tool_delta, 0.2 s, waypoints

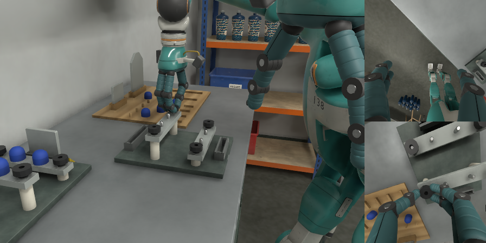R -18 237 723, 1 100 1, -52 1 -86, 18, tips 0 -18 145, 12 17 146, -12 17 146. L 121 104 280, 0 100 0, -42 0 91, 126, tips 0 75 145, 12 -74 147, -12 -74 147. Base. Camera 1180, 1 36 93, 100 -2 0

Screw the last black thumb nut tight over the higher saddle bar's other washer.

R500501499500500523486t500523489i500482493m500484494 L500500501500500500500 B500500500
